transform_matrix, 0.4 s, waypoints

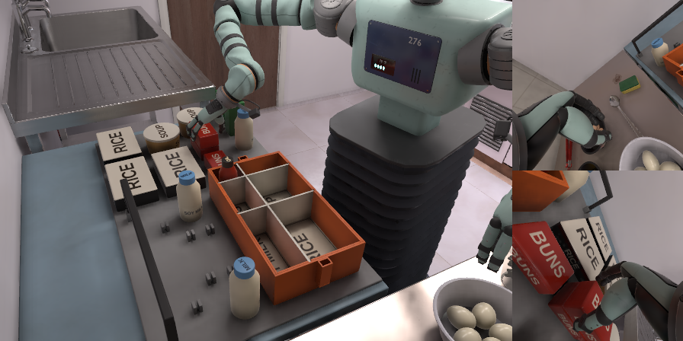R 430 -335 88, -10 -36 -93, 97 -26 0, 70, tips 13 -2 104, 18 80 106, 3 80 105. L 459 402 251, 0 0 -100, -100 -9 0, 19, tips 13 -23 105, 18 -55 105, 3 -56 105. Base. Camera 937 476 649, -52 -62 -59, -77 64 0
right matrix: 0.238 0.967 -0.096 0.430 0.896 -0.256 -0.363 -0.335 -0.376 0.000 -0.927 0.088; gripper: 0.070; thumb: 0.013 -0.002 0.104; index: 0.018 0.080 0.106; middle: 0.003 0.080 0.105
left matrix: 0.088 -0.996 0.002 0.459 -0.996 -0.088 -0.001 0.402 0.001 -0.002 -1.000 0.251; gripper: 0.019; thumb: 0.013 -0.023 0.105; index: 0.018 -0.055 0.105; middle: 0.003 -0.056 0.105
base: 0.000 0.000 0.000

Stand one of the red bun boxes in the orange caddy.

right matrix: 0.237 0.967 -0.095 0.429 0.896 -0.256 -0.363 -0.335 -0.375 0.001 -0.927 0.085; gripper: 0.068; thumb: 0.013 0.000 0.105; index: 0.018 0.078 0.106; middle: 0.003 0.078 0.105
left thumb: 0.013 -0.024 0.105
